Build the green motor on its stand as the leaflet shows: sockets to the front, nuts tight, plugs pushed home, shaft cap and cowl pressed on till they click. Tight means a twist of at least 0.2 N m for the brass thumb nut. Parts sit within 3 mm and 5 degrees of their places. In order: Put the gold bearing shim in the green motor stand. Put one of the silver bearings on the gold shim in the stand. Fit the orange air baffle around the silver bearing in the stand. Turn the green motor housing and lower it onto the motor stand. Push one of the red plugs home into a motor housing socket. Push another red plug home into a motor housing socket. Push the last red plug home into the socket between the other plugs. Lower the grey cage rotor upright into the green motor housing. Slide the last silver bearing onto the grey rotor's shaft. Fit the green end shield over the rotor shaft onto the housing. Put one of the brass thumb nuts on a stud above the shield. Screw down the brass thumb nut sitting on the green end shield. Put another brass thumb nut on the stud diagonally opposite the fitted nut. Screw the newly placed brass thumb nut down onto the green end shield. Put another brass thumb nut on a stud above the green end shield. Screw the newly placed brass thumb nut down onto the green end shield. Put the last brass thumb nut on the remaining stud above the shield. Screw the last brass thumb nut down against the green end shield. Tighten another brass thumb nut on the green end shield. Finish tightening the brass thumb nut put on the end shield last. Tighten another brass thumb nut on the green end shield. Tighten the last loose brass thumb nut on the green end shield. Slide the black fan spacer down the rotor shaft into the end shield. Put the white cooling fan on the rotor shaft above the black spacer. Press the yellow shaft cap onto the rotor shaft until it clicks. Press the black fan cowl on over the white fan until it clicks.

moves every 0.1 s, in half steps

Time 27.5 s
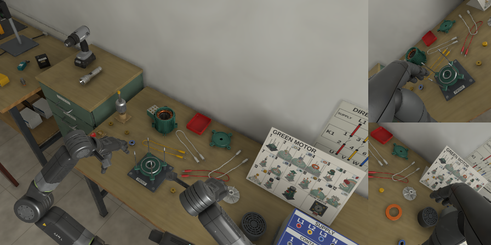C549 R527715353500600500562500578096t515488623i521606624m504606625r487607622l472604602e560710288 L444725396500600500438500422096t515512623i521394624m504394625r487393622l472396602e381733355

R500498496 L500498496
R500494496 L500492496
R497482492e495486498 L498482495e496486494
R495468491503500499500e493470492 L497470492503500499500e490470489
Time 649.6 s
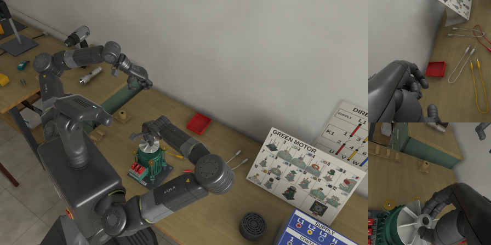C549 R473745436500600500458500591019t516529625i525563626m506562625r490543556l478542551e528675353 L459720490500600499400500492018t517476606i517430608m506456574r490460566l479461560e362695496

R499508497
R502508496t501510498i498492498
R502508496
R501508498e496496505
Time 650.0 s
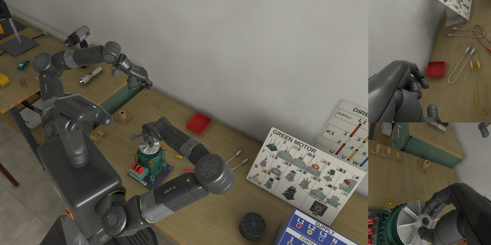C549 R473747436500600500458500591019t516528625i524563626m506562625r490543556l478542551e529676353 L459720490500600499400500492018t517476606i517430608m506456574r490460566l479461560e362695496

hold
R499500497
hold
hold
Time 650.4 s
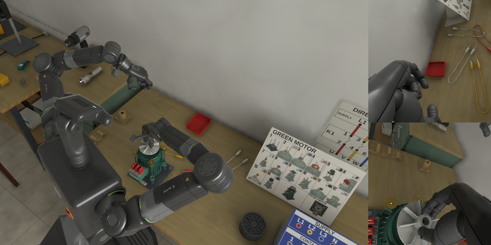C549 R473747436500600500458500591019t516528625i524563626m506562625r490543556l478542551e528675353 L459720490500600499400500492018t517476606i517430608m506456574r490460566l479461560e362695496

R501514498
R501530498
R501534498
R501524498
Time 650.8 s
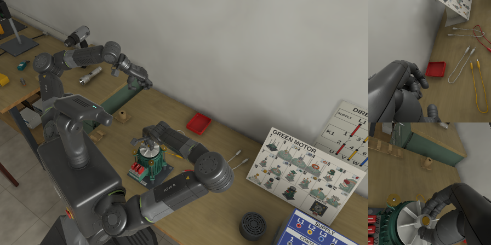C549 R473753436500600500458500591019t516528625i524563626m506561625r490543556l478542551e529677355 L459720490500600499400500492018t517476606i517430608m506456574r490460566l479461560e362695496

R501514498
R499504497
hold
Rt500511497i499493498m500498499
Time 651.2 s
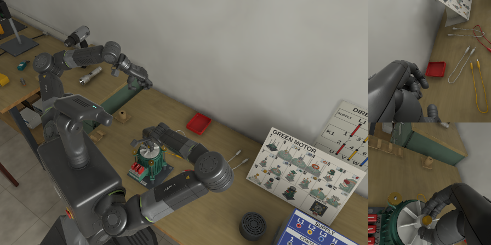C549 R473754436500600500458500591019t516528625i524563626m506561625r490543556l478542551e529678356 L459720490500600499400500492018t517476606i517430608m506456574r490460566l479461560e362695496

Rt500508498i499495498
Rt500503500i500498500m500499500
Rt501499500i500501500m500501500
Rt501499500i500501500
